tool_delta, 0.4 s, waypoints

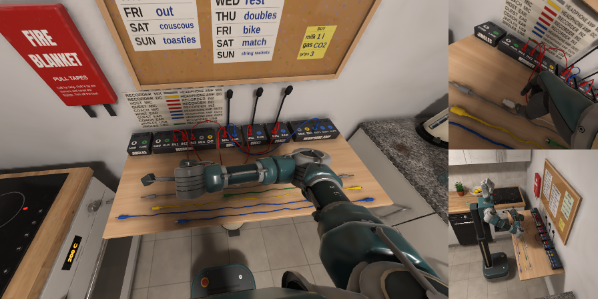R -142 542 283, -18 98 -1, -11 -1 99, 11, tips 15 28 125, 15 66 125, 6 43 74, -10 40 66, -21 39 60. Base. Head -7 52. Camera 1536, 0 78 62, 100 0 0

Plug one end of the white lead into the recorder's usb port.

R499499512500500500501t500500500i500500500m500500499r500501499l500500500 B500500500
